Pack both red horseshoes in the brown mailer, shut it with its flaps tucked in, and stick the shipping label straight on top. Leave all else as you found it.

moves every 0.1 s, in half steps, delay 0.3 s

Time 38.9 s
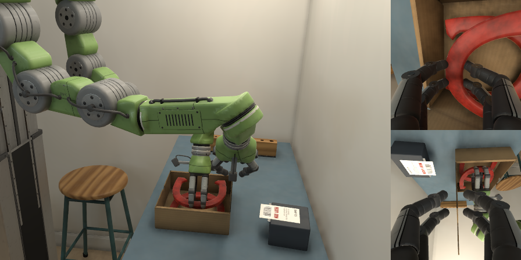C520 R528600458509576565401499514025t518479646i518521647m482521647r482479647e450555446 L507655495496594466509534594024t519519645i518479646m482480646r482519646e440582550

L497502504i500499500m500499500
R497498504 Lt500502500i500499500m500499500r500501500
Lt500502499i500498499m500498499r500501499
L495500503t500506500i500495500m500495500r500507500
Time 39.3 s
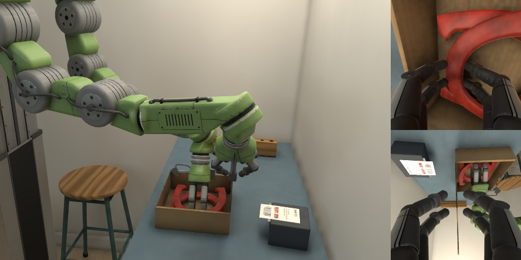C520 R528599458509576565401500514025t518479646i518521647m482521647r482479647e450555446 L507658495497594465509535593027t518520646i518478647m482478647r482521647e440583550

Lt500506501i500494500m500493500r500508500
Lt500505501i500494500m500493500r500506500
L498496502i500498500m500497500
hold
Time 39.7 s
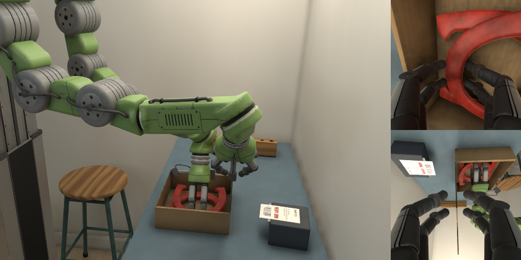C520 R528600458509575565401499514025t518479646i518521647m482521647r482479647e450555446 L507658495497594466509534594035t518525646i518474646m482474647r482525646e440583550

Lm500501500
hold
hold
hold
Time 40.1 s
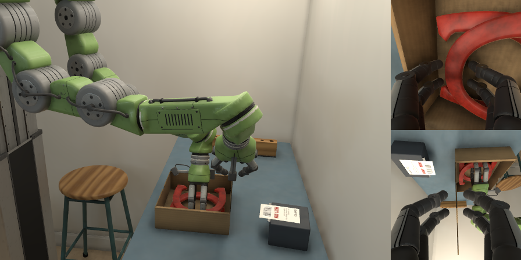C520 R528599458509576565401500514025t518479646i518521647m482521647r482479647e450555446 L507658495497594467509534594042t518528646i518471646m482470647r482529646e440583550

hold
L498500500
hold
L498498502
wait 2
L498474502
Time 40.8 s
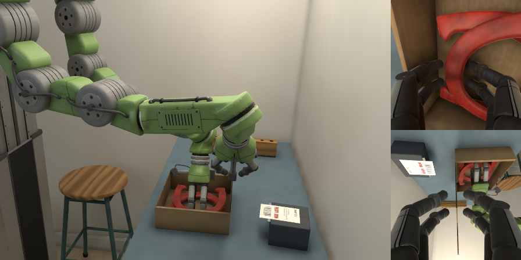C520 R528599458509576565401500514025t518479646i518521647m482521647r482479647e450555446 L507658495497594467509534594042t518528646i518471646m482471647r482529646e440583550

L497448505498504500500
L496426520495516495500
L495418538494526491500
L495418556492534488500
L495424566490536488500t500498500i500502500m500503500r500498500
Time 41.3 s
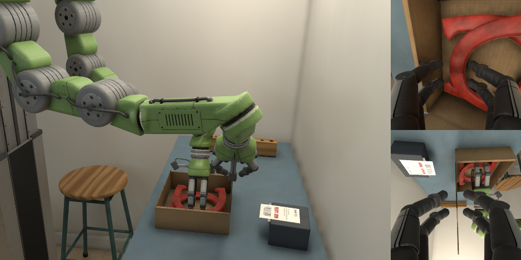C520 R528600458509575565401499514025t518479646i518521647m482521647r482479647e450555446 L506649496497594465514535593042t518528646i518471646m482471647r482529646e438582551

L498430573490536488500t500496500i500505500m500505500r500496500
L497434575491536486500t500496500m500505500
L499436577491536486500t500496500i500504500m500505500r500496500
L501438578491536486500t500496500i500504500m500504500r500496500
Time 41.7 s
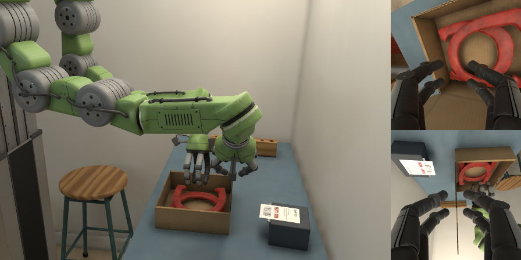C520 R528599458509575565401499514025t518479646i518521647m482521647r482479647e450555446 L506631511497591459542538582036t518526646i518474646m482474647r482527646e434580558

L505438578491536486500i500504500m500503500r500496500
L507438577491536484500t500497499i500505499m500505499r500496499
L509440577489534484500t500491497i500513496m500514495r500487496
L511440576489534484500t500499500i500501500m500502500r500499500
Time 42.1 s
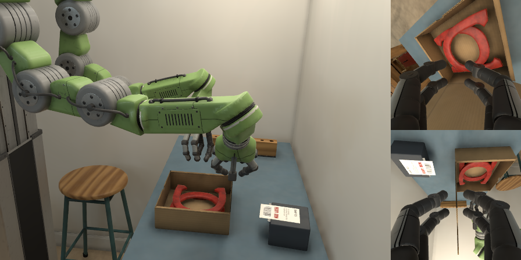C520 R528599458509575565401499514025t518479646i518521647m482521647r482479647e450555446 L506619525496589454563538568028t518521646i518478646m482478647r482523646e433577564

L518440575491534484500t500503502i500497502m500496502r500502502
L522440574491534484500t500505502
L528442573489532482500i500497501m500496501
L535444572489532482500r500501500
